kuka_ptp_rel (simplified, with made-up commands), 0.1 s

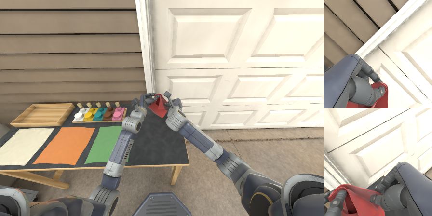R joints 24 38 -66 103 -14 -79 121, 589 -54 221, 65 50 -58, 61 -80 0, 0, tips 15 38 126, 17 52 126, 6 43 75, -10 40 66, -22 39 60. L joints 0 17 -18 96 7 -26 85, 614 8 262, 53 -84 -9, -84 -54 0, 0, tips 14 -39 124, 16 -53 125, 7 -45 63, -10 -43 56, -22 -42 51. Torso joints 610. Base. Camera 114 -3 673, 70 -3 -72, -4 -100 0

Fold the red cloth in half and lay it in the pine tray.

R: SET_thumb({thumb_x 0.3, thumb_y 1.7, thumb_z -1.3})
R: SET_index({index_x 0.6, index_y -3.1, index_z -1.3})
R: SET_middle({middle_x 0.0, middle_y 0.0, middle_z -1.6})
R: SET_little({little_x 0.4, little_y 0.0, little_z -1.0})
